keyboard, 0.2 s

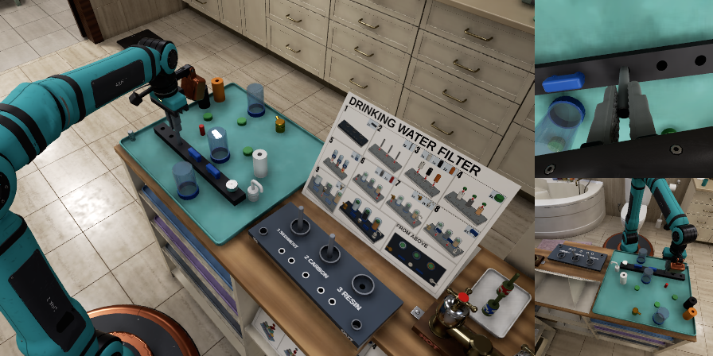R -287 744 884, 1 100 0, -73 1 69, 11. Camera 844, -2 74 67, 100 3 0

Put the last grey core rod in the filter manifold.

> d16 r24 s16 x11
